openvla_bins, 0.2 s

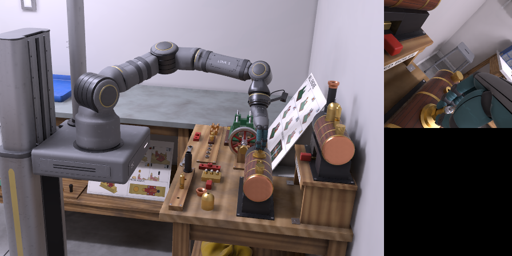R 200 51 1278, -3 94 35, -12 34 -93, 4, tips 10 29 104, 19 46 105, 5 48 106. Base. Camera 636, 4 -94 -34

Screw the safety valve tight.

128 128 128 125 195 152 0 128 128 128 128 128 128 128 128 128 128 128 128
